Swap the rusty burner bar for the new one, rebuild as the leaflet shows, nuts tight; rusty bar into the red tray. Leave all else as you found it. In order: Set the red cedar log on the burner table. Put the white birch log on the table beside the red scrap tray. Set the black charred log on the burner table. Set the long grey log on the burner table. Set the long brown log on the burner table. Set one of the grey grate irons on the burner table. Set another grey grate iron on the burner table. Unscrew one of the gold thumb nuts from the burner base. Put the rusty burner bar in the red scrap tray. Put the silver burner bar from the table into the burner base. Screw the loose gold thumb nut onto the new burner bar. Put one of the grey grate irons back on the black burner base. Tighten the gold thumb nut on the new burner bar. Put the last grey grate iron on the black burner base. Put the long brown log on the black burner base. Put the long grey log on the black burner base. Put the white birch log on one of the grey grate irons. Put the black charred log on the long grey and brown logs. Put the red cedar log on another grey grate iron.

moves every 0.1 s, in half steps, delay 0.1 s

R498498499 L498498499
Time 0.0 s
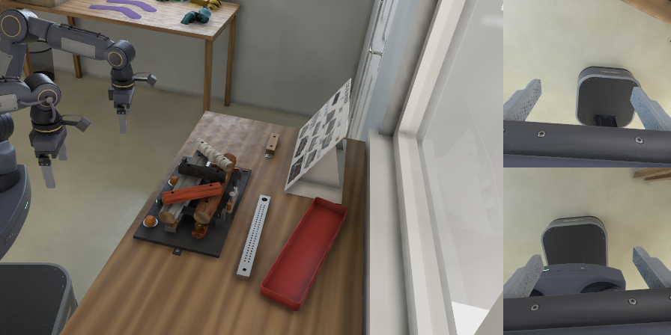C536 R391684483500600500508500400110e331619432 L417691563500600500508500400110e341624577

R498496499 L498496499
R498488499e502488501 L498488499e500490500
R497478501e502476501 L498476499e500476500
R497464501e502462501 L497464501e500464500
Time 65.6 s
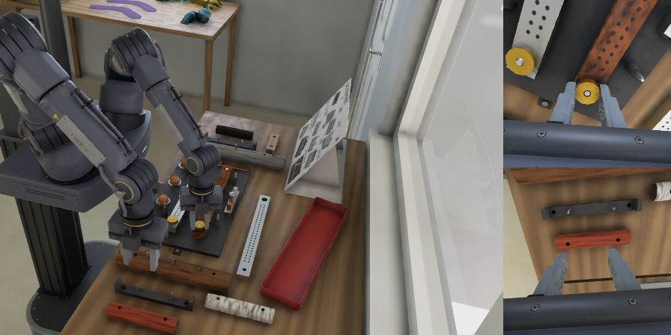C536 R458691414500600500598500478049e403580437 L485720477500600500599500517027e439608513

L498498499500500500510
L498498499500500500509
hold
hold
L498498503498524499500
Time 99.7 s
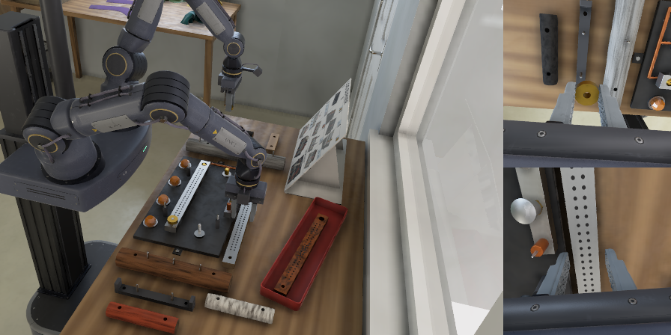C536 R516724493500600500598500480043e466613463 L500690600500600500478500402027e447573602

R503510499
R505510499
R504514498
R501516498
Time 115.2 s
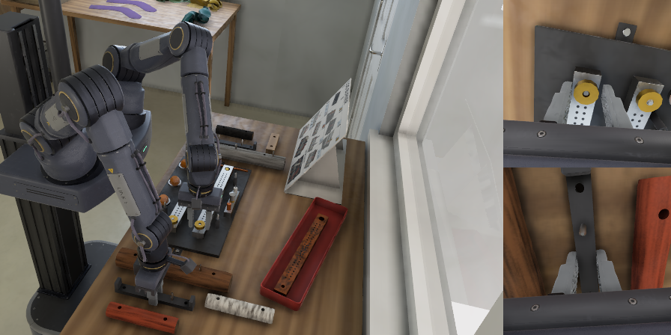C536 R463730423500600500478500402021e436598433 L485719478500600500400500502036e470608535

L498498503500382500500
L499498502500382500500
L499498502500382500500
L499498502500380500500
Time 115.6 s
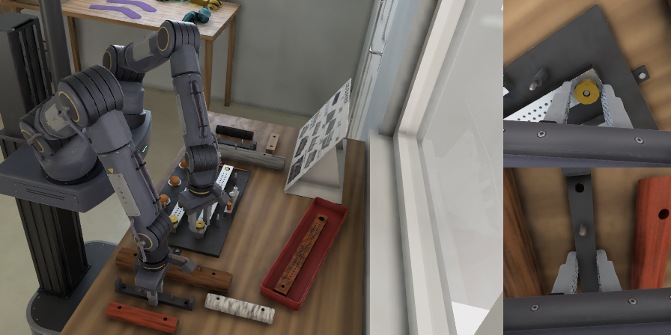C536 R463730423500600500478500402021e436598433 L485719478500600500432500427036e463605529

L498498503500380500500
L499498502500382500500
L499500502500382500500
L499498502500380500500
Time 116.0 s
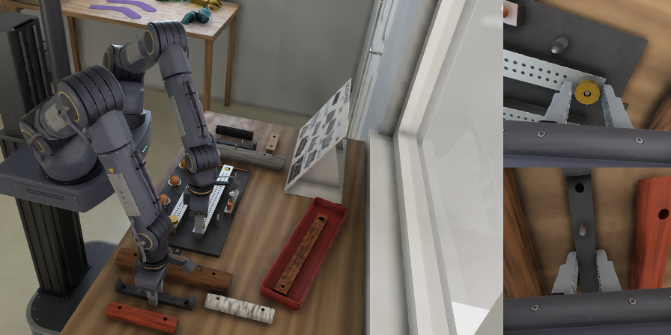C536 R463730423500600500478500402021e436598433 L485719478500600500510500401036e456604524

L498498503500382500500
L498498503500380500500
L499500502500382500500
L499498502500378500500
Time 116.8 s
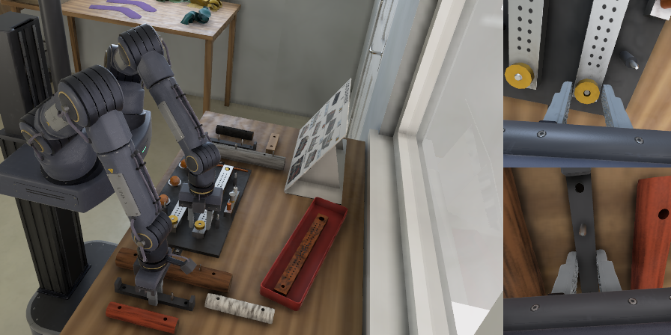C536 R463730423500600500478500402021e436598433 L485719478500600499600500494032e442606515

hold
hold
L498498503500522500500
L498498503500566500500
L498498503501602498500
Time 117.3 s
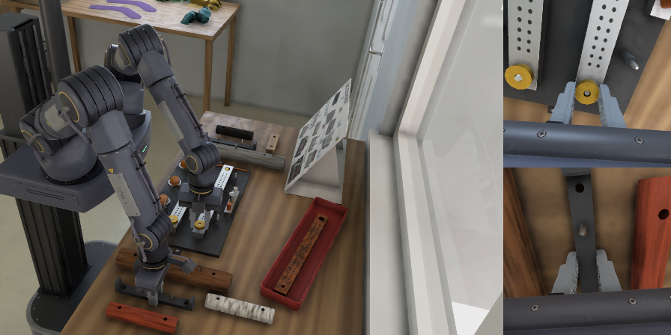C536 R463730423500600500478500402021e436598433 L485719478500600499599500488027e442606515

L498498503500620500500
L498498503500620500500
L499498502500622500500
L499498502500618500500
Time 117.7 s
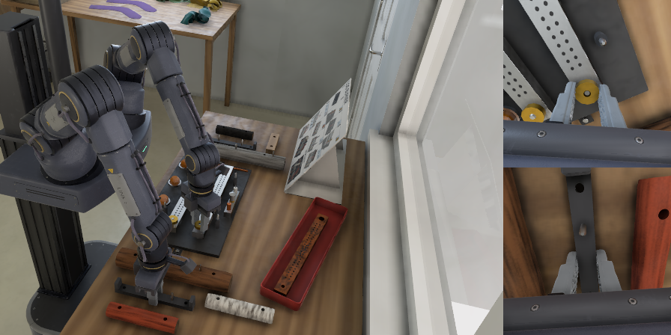C536 R463730423500600500478500402021e436598433 L485719478500600500563500422027e449604520

L499498502500620500500
L499498502500620500500
L499498502498620499500
L499498502498620499500
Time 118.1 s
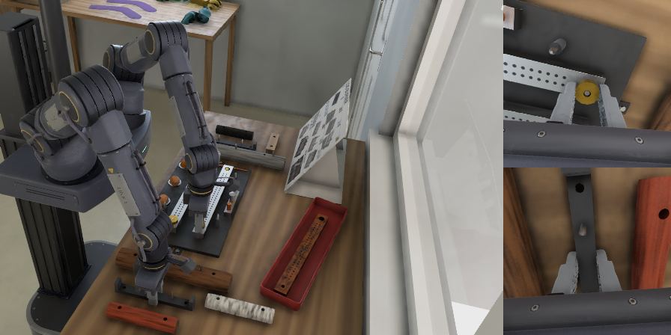C536 R463730423500600500478500402021e436598433 L485719478500600500484500401027e457604525

L499498502500620500500
L499498502500622500500
L499498502500620500500
L499498502500618500500
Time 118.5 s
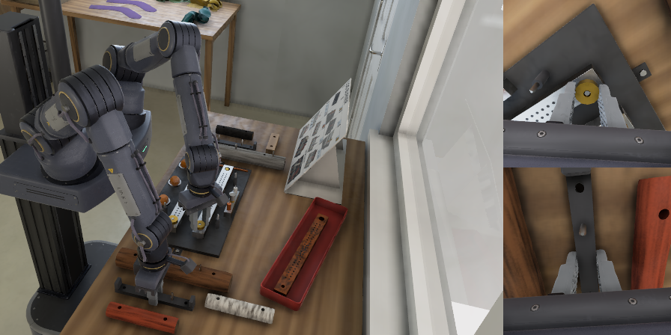C536 R463730423500600500478500402021e436598433 L485719478500600500415500447027e465606530

L497498501500618500500
L497498501500622500500
L497498501499620502500
L497498501499618502500
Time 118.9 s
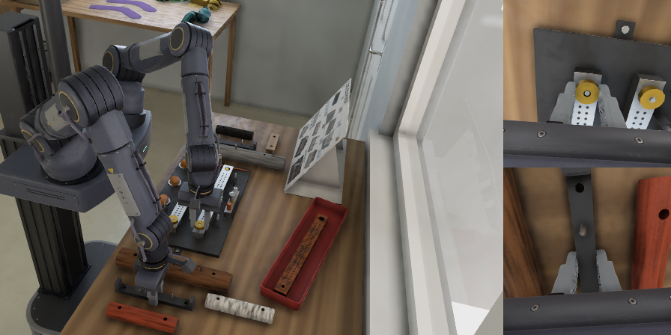C536 R463730423500600500478500402021e436598433 L485719478500600500404500529027e471609535

L497498501500620500500
L497498501500620500500
L497498501499618502500
L497498501499620502500
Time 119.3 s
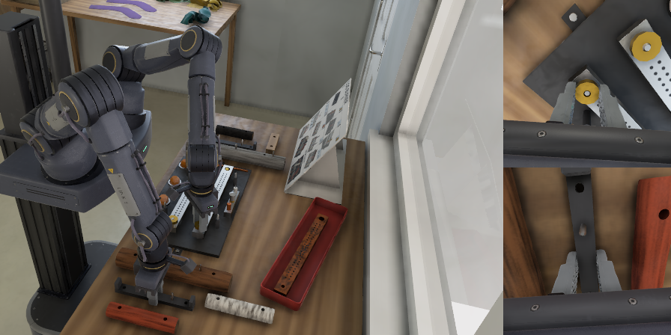C536 R463730423500600500478500402021e436598433 L485720478500600500457500590027e477613539

L497498501500622500500
L497498501500622500500
L496498502500620500500
L496498502500600500500
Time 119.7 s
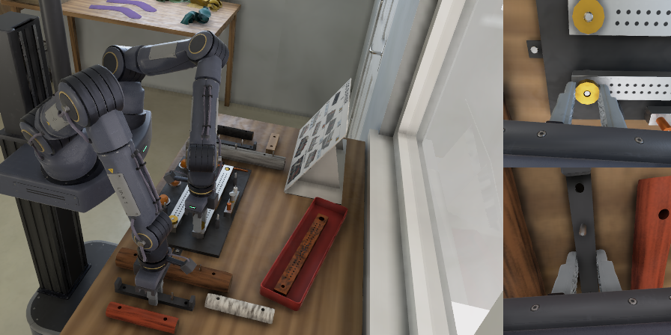C536 R463730423500600500478500402021e436598433 L485720478500600500539500592027e482617543

L496498502500554500500
hold
L496498502500502500500
hold
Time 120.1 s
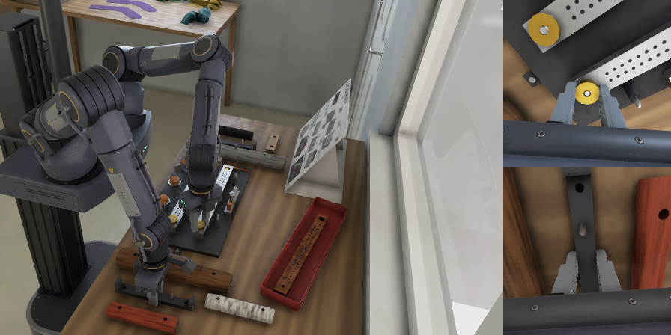C536 R463730423500600500478500402021e436598433 L485720478500600500575500566027e484620545

hold
L496498502500500500510
L496498502500500500509
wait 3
L501498503
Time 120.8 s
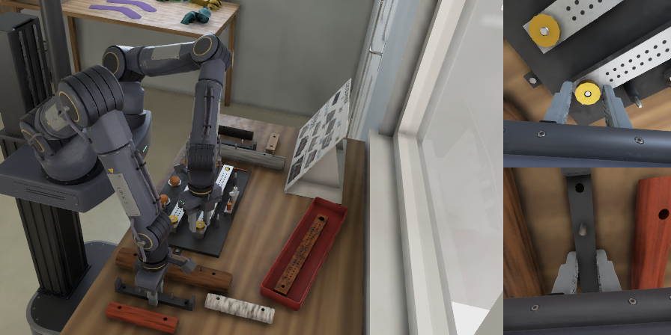C536 R463730423500600500478500402021e436598433 L485720478500600500576500565036e484620545

L501498503500478500500
L501500503499434502500
L499498502499398502500e490488490
L498498503500380500500
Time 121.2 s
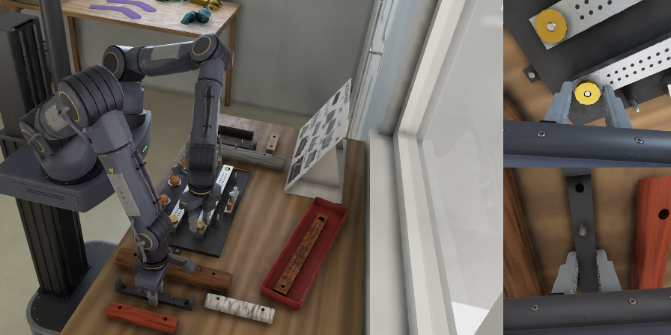C536 R463730423500600500478500402021e436598433 L485720478500600500562500578036e483619544

L497498501500378500500
L498498503500382500500
L499498502500380500500
L498498503500380500500
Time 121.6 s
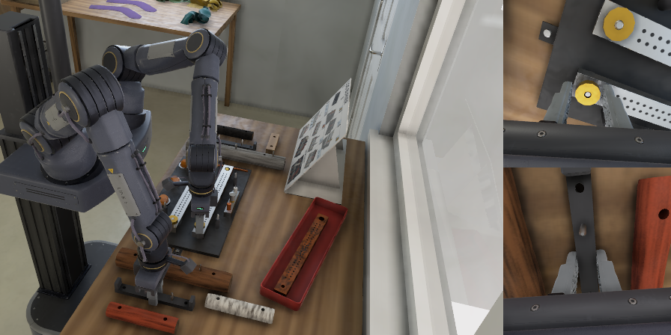C536 R463730423500600500478500402021e436598433 L485720478500600500483500599036e479614541

L499498502500382500500
L499498502500382500500
L499498502500380500500
L499498502500380500500
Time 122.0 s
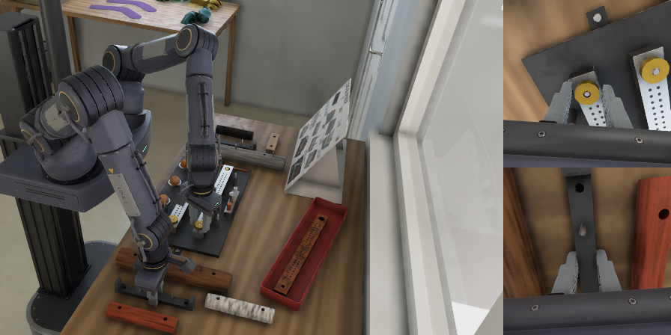C536 R463730423500600500478500402021e436598433 L485720478500600500415500553036e474610537

L498498503500380500500
L499498502500380500500
L498498503500380500500
L499498502500378500500
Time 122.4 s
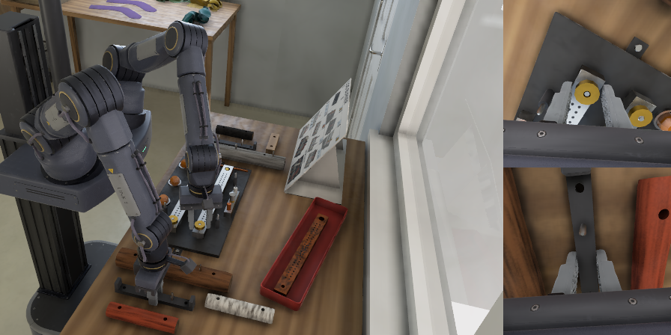C536 R463730423500600500478500402021e436598433 L485720478500600500404500472036e467606532

L498498503500382500500
L498500503500380500500
L498500503499380502500
L499498502500380500500
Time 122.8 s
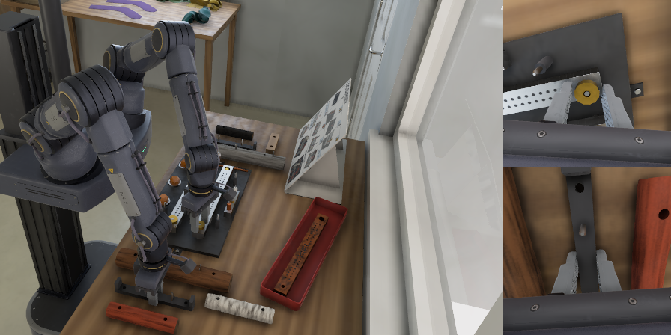C536 R463730423500600500478500402021e436598433 L485720478500600500458500409036e459604526

L499498502500380500500
L497498501500380500500
L498498503500380500500
L498498503500382500500
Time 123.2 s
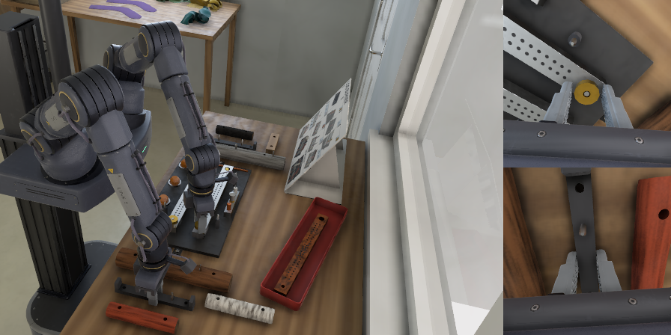C536 R463730423500600500478500402021e436598433 L485720478500600500541500409036e452604521

L499498502500380500500
L499500502500380500500
L499498502500402500464
L498498503500446500500
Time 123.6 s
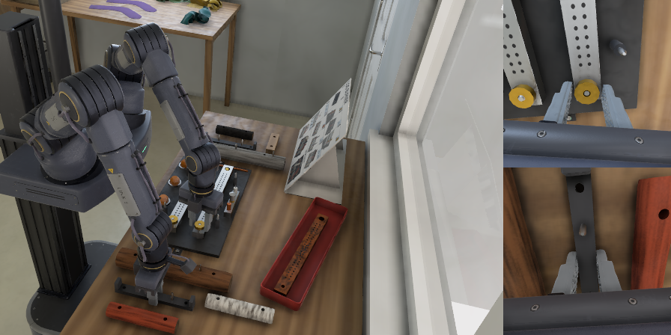C536 R463730423500600500478500402021e436598433 L485720478499600500595501470036e444606516

hold
hold
hold
hold
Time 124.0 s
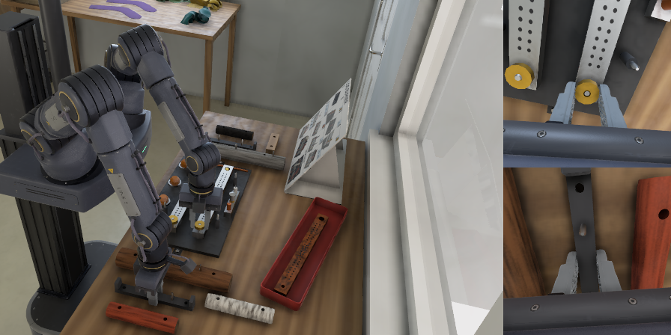C536 R463730423500600500478500402021e436598433 L485719478499600500600501493027e442606515

L499500502499522497500
L499500502499566497500
L499500502500602500500
L499500502500618500500
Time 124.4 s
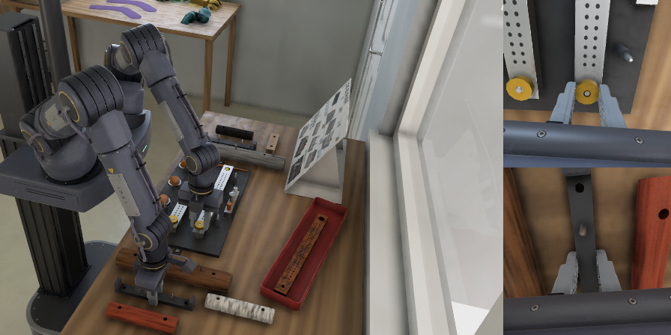C536 R463730423500600500478500402021e436598433 L485719478500600500594500465027e444606516

L499500502498622499500
L499500502500620500500
L499500502500618500500
L499500502498620499500
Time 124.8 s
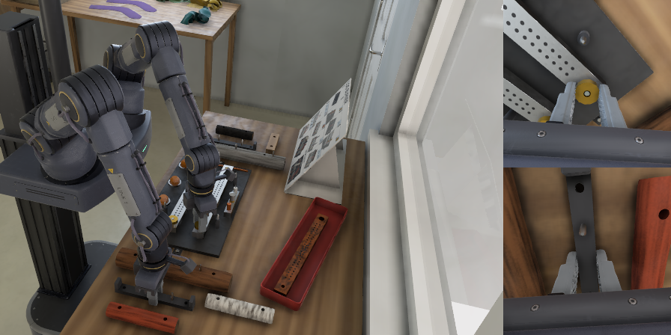C536 R463730423500600500478500402021e436598433 L485720478500600500536500407027e451604521

L499500502498620499500
L499500502500618500500
L499500502500618500500
L499500502500620500500
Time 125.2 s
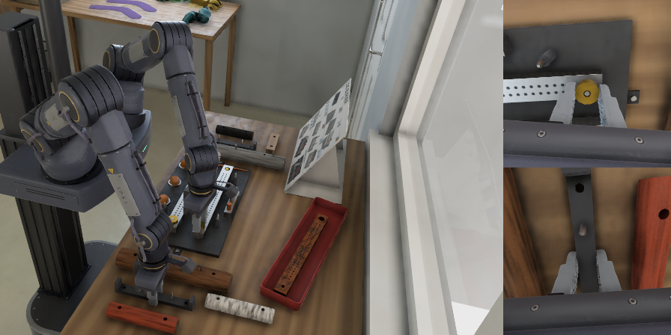C536 R463730423500600500478500402021e436598433 L485720478500600500454500411027e459604526

L499500502500620500500
L499500502499618502500
L499500502500620500500
L499500502500620500500e541522528
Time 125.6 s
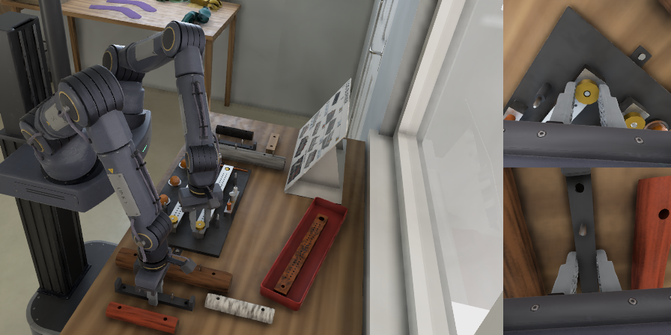C536 R463730423500600500478500402021e436598433 L485720478500600500403500476027e466606531

L497500501499620502500
L497500501500620500500
L497500501500618500500
L497500501499618502500
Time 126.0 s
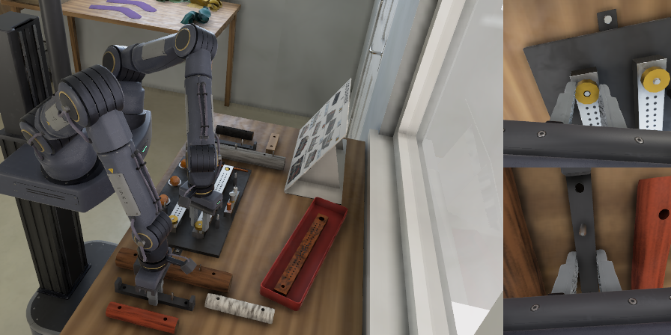C536 R463730423500600500478500402021e436598433 L485720478500600500418500557027e474610537

L497500501499620502500
L497500501500620500500
L497500501500618500500
L497500501500620500500
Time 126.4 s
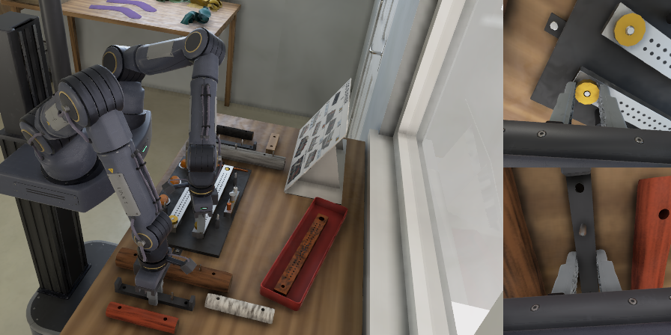C536 R463730423500600500478500402021e436598433 L485720478500600500487500599027e479614541

L497500501500620500500
L497500501500620500500
L497498501500598500500
L499498502500554500500
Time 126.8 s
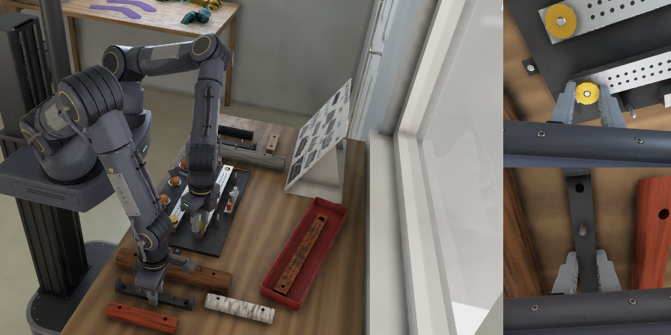C536 R463730423500600500478500402021e436598433 L485720478500600500565500576027e483619544

hold
hold
L499498502500500500510
L497498501500500500509
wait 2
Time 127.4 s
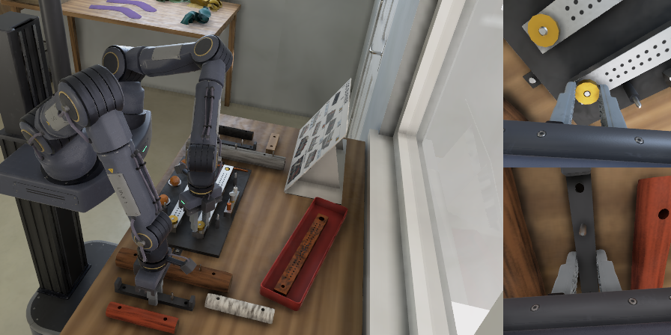C536 R463730423500600500478500402021e436598433 L485720478500600500576500565027e484620545

hold
L498500503
L498500503500494500500
L498500503500456500500
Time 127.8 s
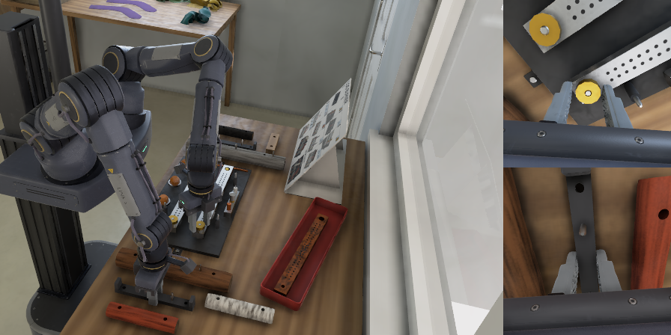C536 R463730423500600500478500402021e436598433 L485720477500600500576500565036e484620545

L498498503500412500500
L498498503500386500500
L499498502500382500500
L499498502500382500500
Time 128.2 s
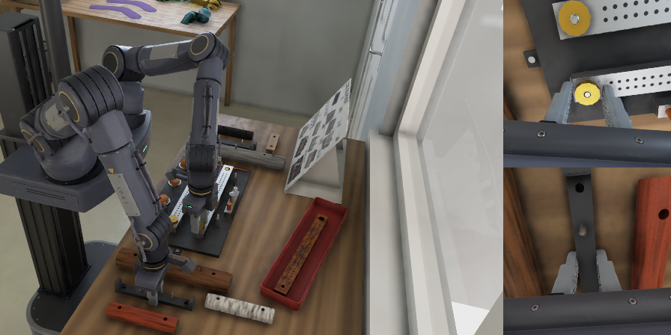C536 R463730423500600500478500402021e436598433 L485720478500600500535500594036e482617543

L499498502500380500500e481484485
L498498503500380500500
L499498502500380500500
L499498502500380500500
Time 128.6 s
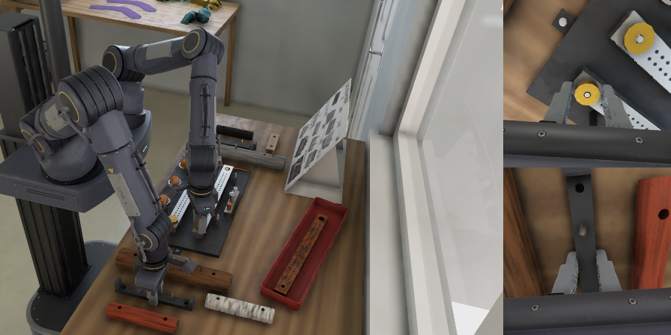C536 R463730423500600500478500402021e436598433 L485720478500600500453500588036e478613540

L499498502500378500500
L498498503500378500500
L498498503500380500500
L498498503500382500500
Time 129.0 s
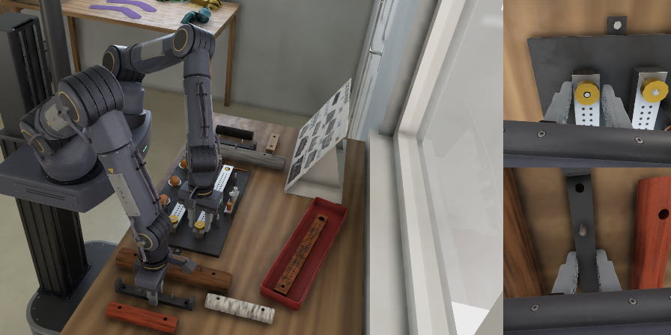C536 R463730423500600500478500402021e436598433 L485720478500600500403500523036e472609535

L499498502500380500500
L499498502500380500500
L499498502500382500500
L498498503500380500500
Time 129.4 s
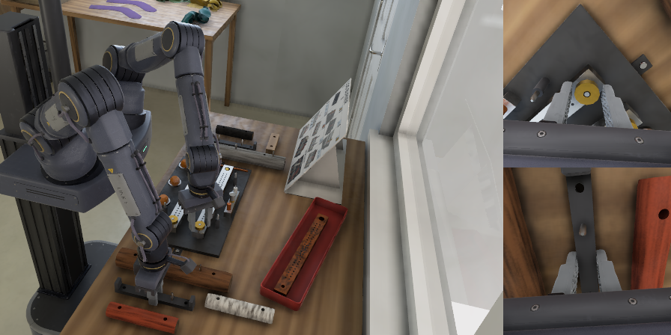C536 R463730423500600500478500402021e436598433 L485720478500600500418500442036e465606530

L498498503500380500500
L499498502500382500500
L499498502500382500500
L499498502500382500500
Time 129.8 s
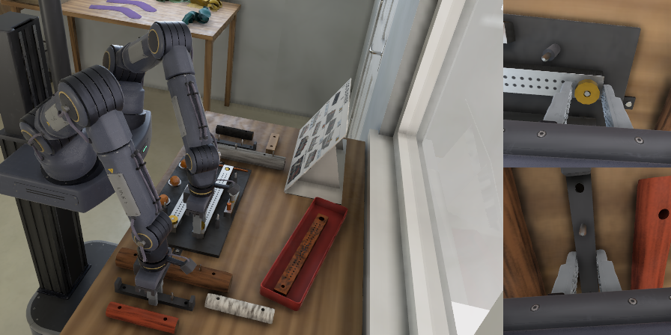C536 R463730423500600500478500402021e436598433 L485720478500600500489500401036e457605525

L498500503500380500500
L496500502500380500500
L498498503500380500500
L499498502500380500500
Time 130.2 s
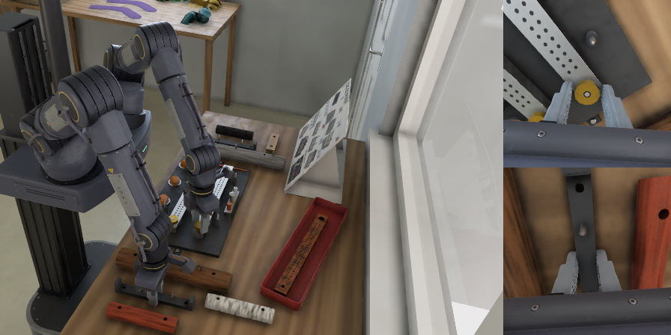C536 R463730423500600500478500402021e436598433 L485720478500600500567500425036e450605520

L499498502500386500464
L499498502500424500500
L499498502
hold
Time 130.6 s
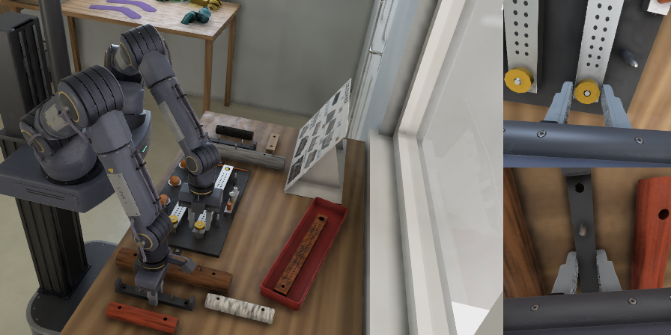C536 R463730423500600500478500402021e436598433 L485720478500600500600500491028e443606515

L498500503501506498500
L498500503501542498500
L498500503500586500500
L498500503500612500500
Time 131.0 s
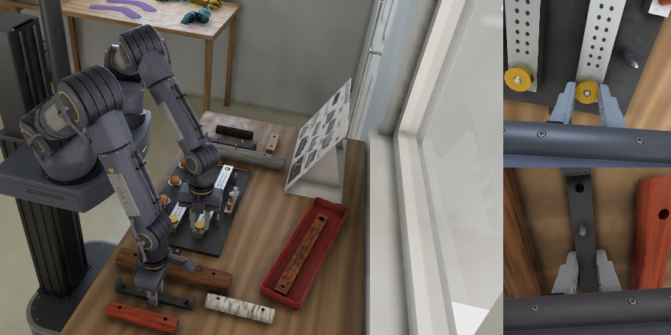C536 R463730423500600500478500402021e436598433 L485720478500600500598500482027e443606516

L498500503500618500500
L498500503500622500500
L499500502500620500500
L499500502500618500500
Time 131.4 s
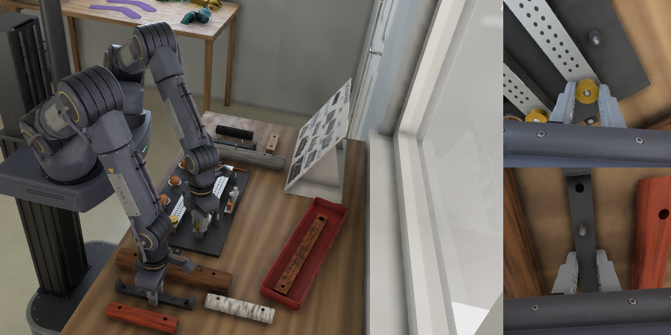C536 R463730423500600500478500402021e436598433 L485720478500600500554500416027e451604521

L499500502500618500500
L499500502500620500500
L499500502500618500500
L499500502500618500500
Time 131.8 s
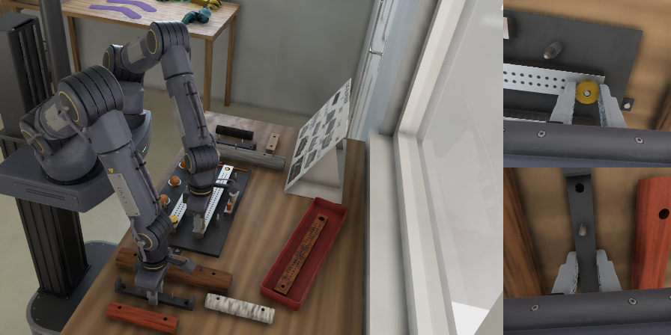C536 R463730423500600500478500402021e436598433 L485720478500600500473500404027e458604526

L499500502500620500500
L499500502500620500500
L499500502500622500500
L499500502500620500500
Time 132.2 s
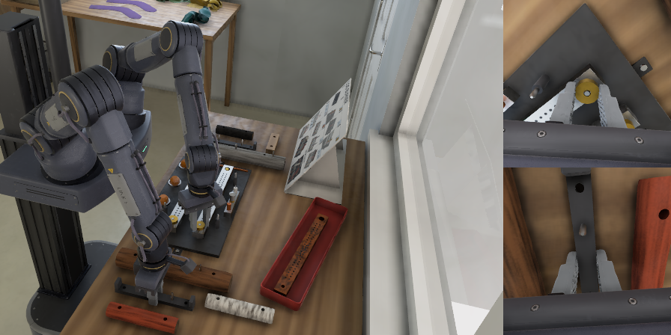C536 R463730423500600500478500402021e436598433 L485720478500600500410500456027e466606531

L497500501500618500500
L497500501500618500500
L497500501500622500500
L497500501500620500500
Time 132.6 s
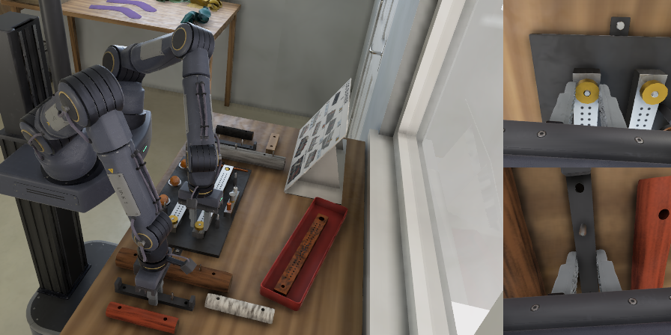C536 R463730423500600500478500402021e436598433 L485720478500600500408500538027e473609536

L497500501500620500500
L497500501500620500500
L497500501500620500500
L497500501500620500500
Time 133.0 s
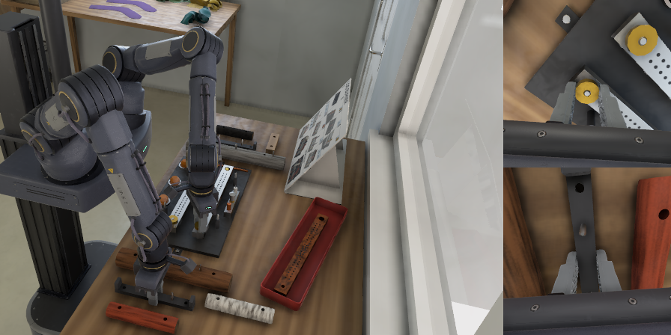C536 R463730423500600500478500402021e436598433 L485720478500600500467500594027e478614540

L497500501500618500500
L496500502500620500500
L496500502500614500500e523532516
L496500502500578500500
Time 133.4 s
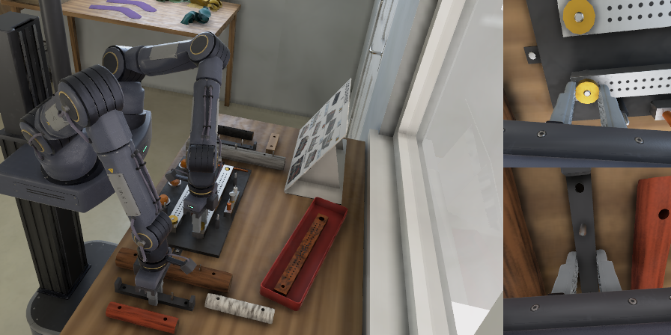C536 R463730423500600500478500402021e436598433 L485720478500600500548500587027e483618544

L496500502500534500500
hold
hold
L496500502500498500510
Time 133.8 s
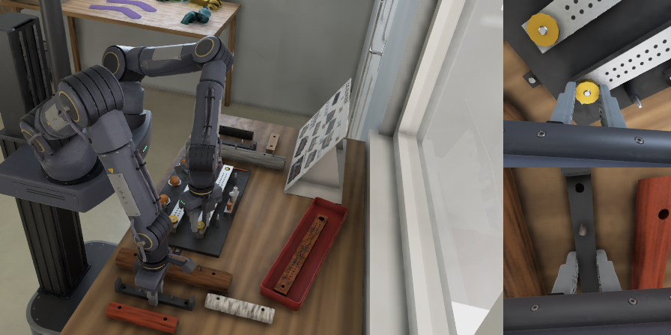C536 R463730423500600500478500402021e436598433 L485720478500600500576500565027e485621545

L496500502500498500509
hold
hold
L501498503500494500500
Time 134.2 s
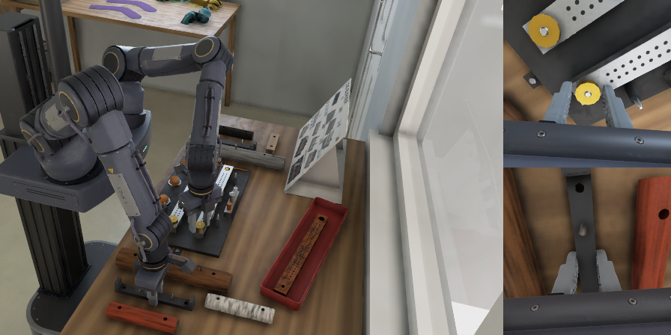C536 R463730423500600500478500402021e436598433 L485720478500600500576500565037e485621545

L501498503500456500500
L499498502500410500500
L497498501500384500500
L499498502500378500500
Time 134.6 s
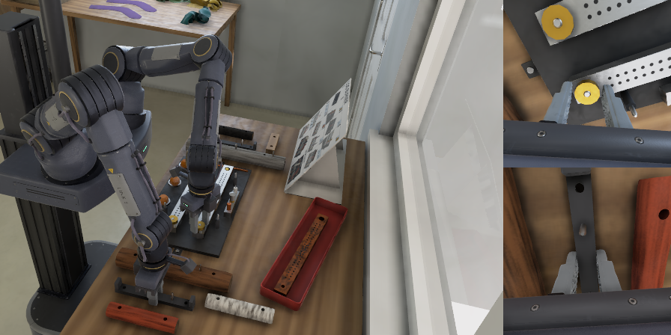C536 R463730423500600500478500402021e436598433 L485720478500600500553500585036e483619544

L501498503500378500500
L500498504500376500500
L498498503500376500500
L497498501500376500500
